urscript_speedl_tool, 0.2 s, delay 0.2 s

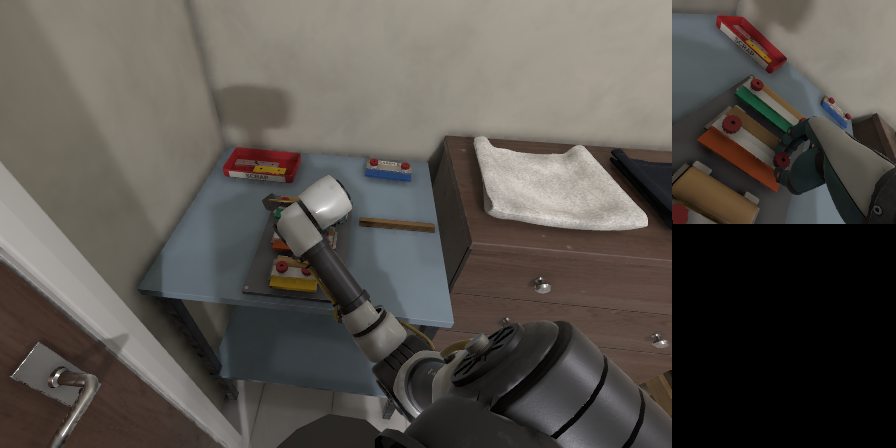R -21 556 510, -1 100 0, 5 0 100, 17, tips 12 31 123, 25 61 125, 6 64 126, -10 42 57, -22 42 51. Base. Head -39 44. Camera 611, 1 72 70, 100 -2 0

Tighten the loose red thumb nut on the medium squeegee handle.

speedl(in_tool([-0.003, -0.001, 0.000, 0.00, 0.00, 0.00]), a=5)
rq_move(249)
set_thumb([0.010, 0.001, 0.004])
set_index([0.000, 0.000, 0.000])
set_middle([0.000, 0.000, 0.000])
set_ring([0.001, 0.005, -0.006])
set_little([0.000, 0.000, 0.000])
set_base([0.000, 0.000, 0.00])
set_head([0.00, 0.00])
